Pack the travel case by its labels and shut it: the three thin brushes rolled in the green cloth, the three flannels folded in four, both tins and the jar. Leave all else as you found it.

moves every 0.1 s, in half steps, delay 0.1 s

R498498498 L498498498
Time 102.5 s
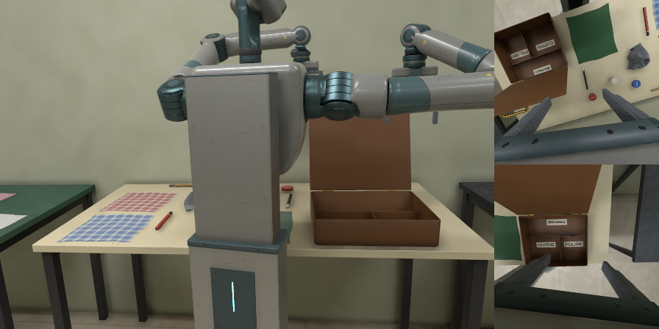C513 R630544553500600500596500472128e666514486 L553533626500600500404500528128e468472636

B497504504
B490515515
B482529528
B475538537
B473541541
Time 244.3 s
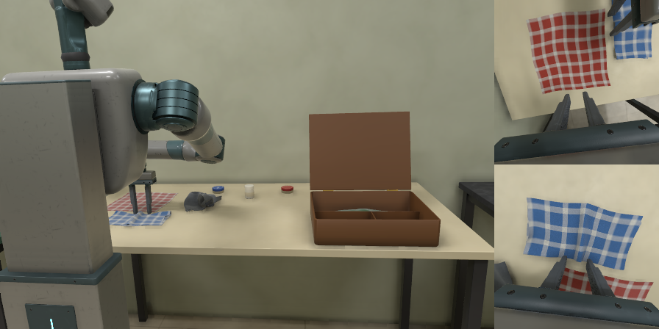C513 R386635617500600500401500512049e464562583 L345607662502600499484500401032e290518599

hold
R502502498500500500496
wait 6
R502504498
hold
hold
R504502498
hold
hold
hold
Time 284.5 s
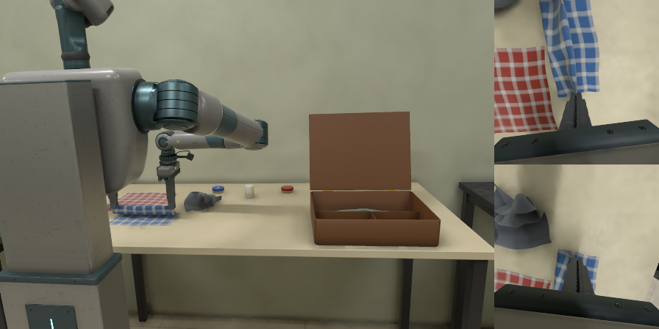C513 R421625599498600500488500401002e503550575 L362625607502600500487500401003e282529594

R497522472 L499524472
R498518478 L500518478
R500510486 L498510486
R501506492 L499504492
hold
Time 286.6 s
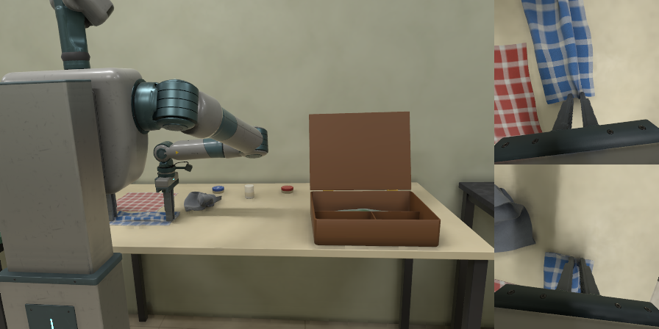C513 R420634593499600500487500401016e503557573 L361634601501600500488500401017e282534593

R499498492 L499500492
R499498490500500500508 L499502492500500500505
R499500490 L499506492
R501502492500500500507 L501506492500500500505
R501502492 L501506490
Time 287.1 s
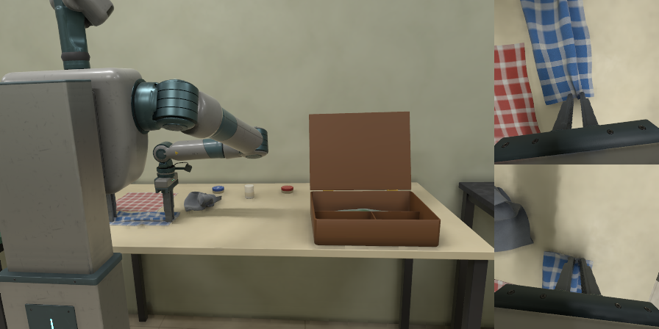C513 R420634592499600500487500401022e503557573 L361634600502600500488500401022e282535593

R501500492500500500505 L499508488500500500505
R499500490 L499506488
R499502492500500500504 L497506488500500500505
R499502492 L497504488
R499500492
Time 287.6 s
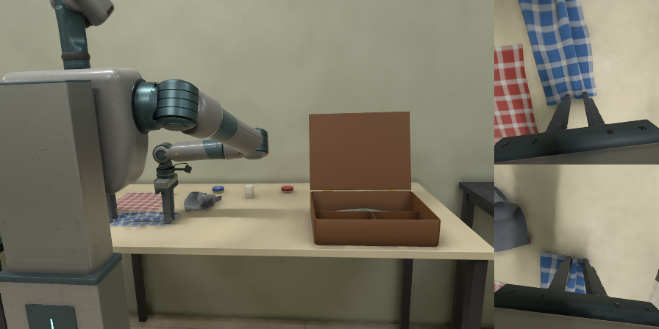C513 R420634591499600500487500401031e503558573 L361634598502600500488500401031e282535592

R499500492 L499506490
R501502494
hold
hold
R502486498 L497490494
R502472498498500500505 L497476494500500502505
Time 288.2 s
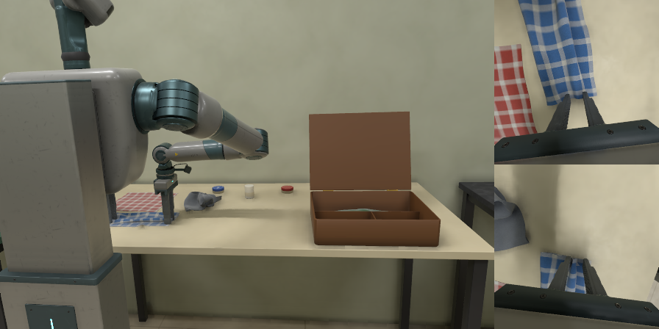C513 R420634590499600501487500401031e503558572 L361634598502600500488500401031e281535592

R502456498 L498458496500500502500
R502448496 L500448496500500502496
R502446496500498500497 L500446496500500500497
R502450496 L500452496
R502458498 L498458496
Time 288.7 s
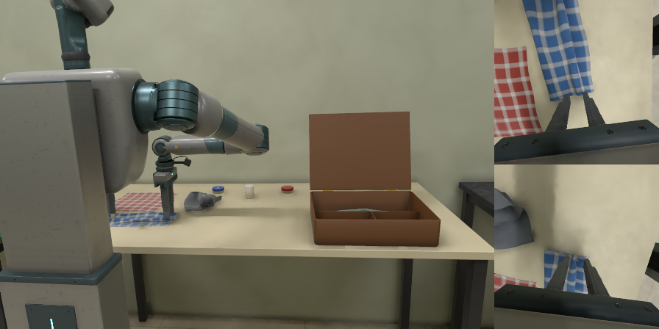C513 R420626590498600500487500401033e504554574 L361627597501600500488500401033e280531592

R500462498 L500462496
R500468498 L500468496
R502474498 L500474498500500502504
R502484496500500502504 L500482498
L502490498500500502497
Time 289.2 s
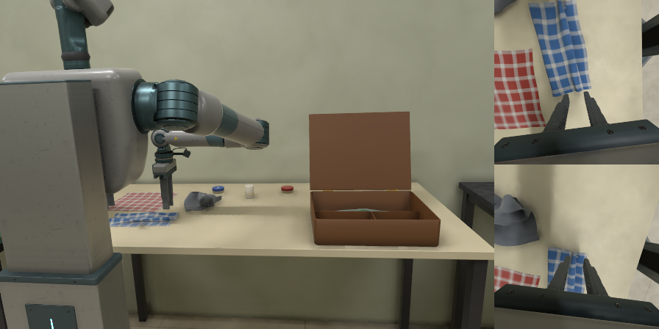C513 R420619589499600500488500401033e504550575 L360619597501600500488500401037e278527592

R500496498500500500497
R500498498
L500500498
hold
hold
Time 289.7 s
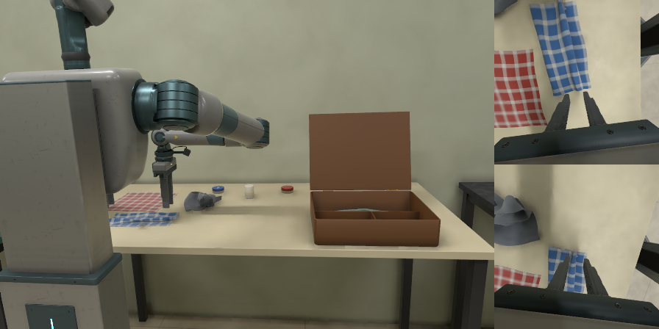C513 R420618589498600500488499401034e504549575 L360618597501600500488500401034e279526592

hold
R499508512500500502493 L505506510500502498493e506500503
R499518528 L510514521e511502507
R497528543 L516524532500500498493
R497534547502500500493 L518532536
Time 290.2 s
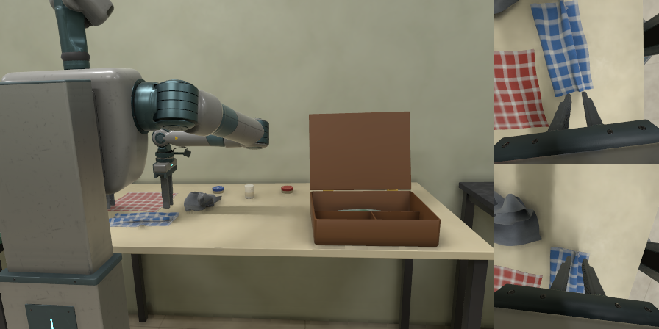C513 R420620592498600499488499401027e504550575 L361620599501600500487500401020e279526592

R496540539 L516538532500500498493
R497544527502502500493 L511542523
R498544514 L507540513502500500495
R499540508502500500495 L504540504
R500534502 L504532502
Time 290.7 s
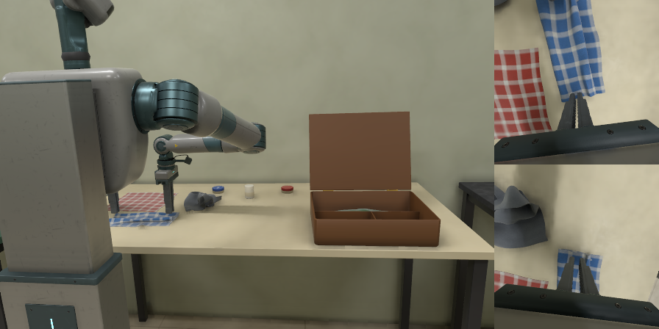C513 R419629599498600500487500401006e501553575 L364629605502600499487499401006e283531594

R502526500 L502528500
R502516500
hold
L500500498
hold
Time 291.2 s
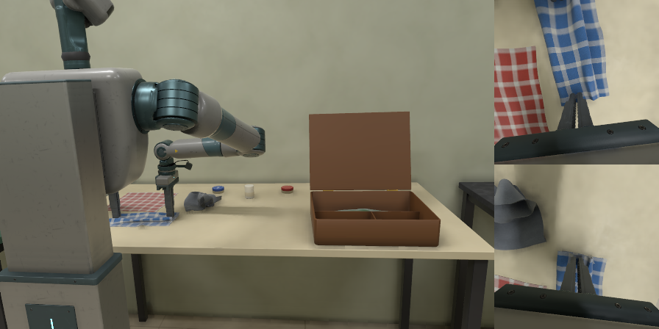C513 R419633600498600500488500401006e501556575 L364633605502600500487500401006e284534594

hold
L500500498
R500500498
L502502498
L502504498
hold
L500504498
R502500500 L500502500500500500497
